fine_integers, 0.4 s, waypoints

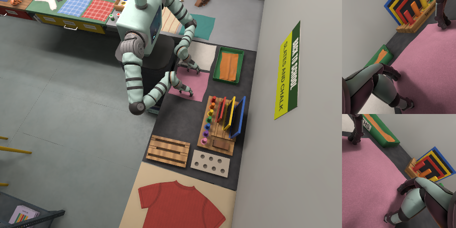R 349 -228 17, 1 0 -100, 100 -2 1, 59, tips 12 3 104, 18 75 105, 3 75 105. L 354 -37 15, 1 0 -100, -100 2 -1, 59, tips 13 -4 105, 18 -76 106, 3 -75 106. Base. Camera 467 -766 1049, -16 32 -93, 96 29 -6
34891,-22796,1689,22419,21956,118,5943,1249,341,10445,1780,7545,10508,314,7543,10510,35403,-3667,1495,-21993,22354,-92,5928,1253,-357,10486,1777,-7575,10555,305,-7515,10574,0,0,0

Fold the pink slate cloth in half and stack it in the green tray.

34928,-22851,1546,22411,21948,113,5988,1252,345,10443,1776,7489,10506,318,7494,10512,35455,-3577,1368,-21991,22351,-90,5961,1256,-338,10483,1771,-7510,10552,309,-7536,10575,0,1,0
